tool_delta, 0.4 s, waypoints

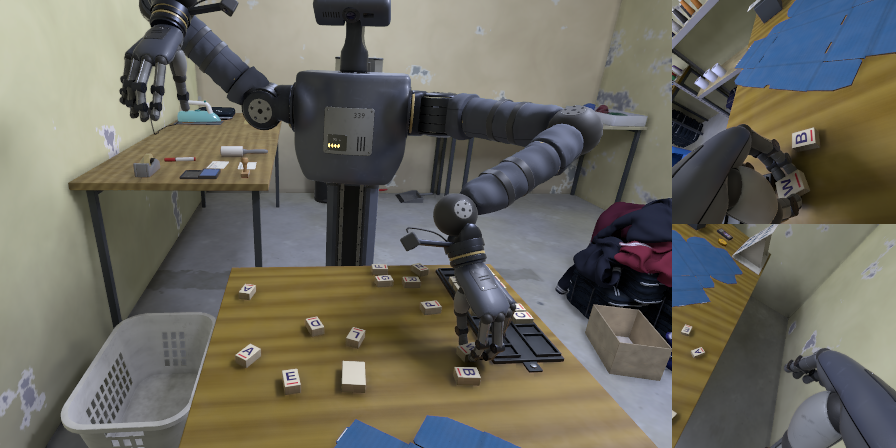R -284 99 749, 0 100 0, -14 0 -99, 96, tips 15 -12 123, 21 106 124, 4 106 125, -13 107 122, -28 104 102. L 239 445 573, 0 100 0, -40 0 92, 20, tips 15 -27 124, 24 -62 126, 6 -63 125, -10 -40 64, -21 -40 58. Base. Camera 465, 1 38 93, 100 -3 0

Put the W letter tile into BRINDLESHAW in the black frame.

R501500500 L500500481500500501485t501492498i500505499m500503499r500500496l500500496 B500500500
